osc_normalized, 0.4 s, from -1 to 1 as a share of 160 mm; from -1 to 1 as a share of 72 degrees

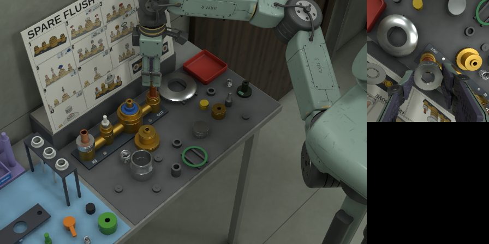R 722 75 144, 0 0 -100, -67 75 0, 43. Camera -95 815 1246, 45 -47 -76, -70 -72 4

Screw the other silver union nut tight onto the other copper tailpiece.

[0.001, -0.006, -0.091, 0.000, 0.000, 0.000, 0.44]
